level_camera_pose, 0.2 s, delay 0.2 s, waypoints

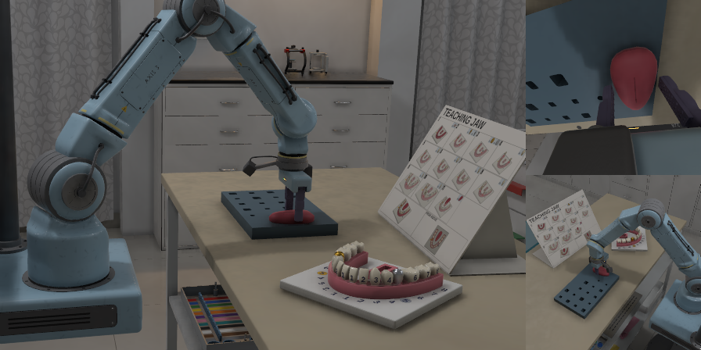R 74 443 1601, -1 100 2, 27 2 -96, 58. Base. Camera 494, 1 23 97, 100 -3 0
R519611650499600502527502404058 B500500500

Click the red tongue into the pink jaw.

R519613650499600502527502404058 B500499500
